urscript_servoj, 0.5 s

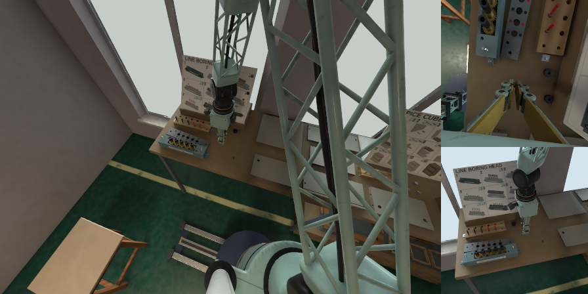R joints -38 42 122 0 15 -52, 536 393 65, 1 0 -100, 100 1 1, 6. Torso joints 225. Base. Camera 46 233 781, 51 18 -84, 33 -94 0
servoj([-0.6618, 0.7358, 2.1346, -0.0077, 0.2652, -0.9099])
rq_move(246)
set_torso([0.225])
set_base([0.000, 0.000, 0.0000])

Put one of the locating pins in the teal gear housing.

servoj([-0.8013, 0.6951, 2.0139, -0.0082, 0.4326, -0.7710])
rq_move(254)
set_base([0.000, 0.000, 0.0002])
